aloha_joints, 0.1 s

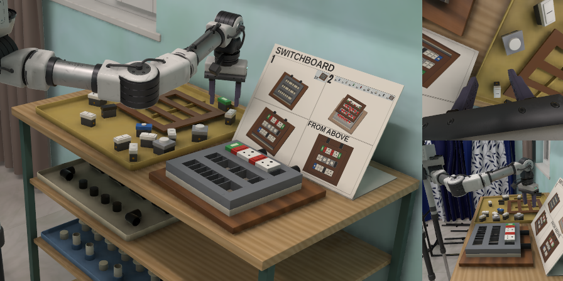R joints 62 85 -76 78 85 -96 -20, 809 -229 117, 9 8 -99, -58 81 1, 57. Torso joints 633. Base. Camera -545 -1455 818, 66 62 -41, 70 -71 5
[1.087, 1.475, -1.332, 1.368, 1.480, -1.671, -0.355, 0.52, 0.633, 0.000, 0.000, 0.000]

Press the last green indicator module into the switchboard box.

[0.982, 1.471, -1.325, 1.330, 1.445, -1.642, -0.141, 0.52, 0.634, 0.000, 0.000, 0.000]
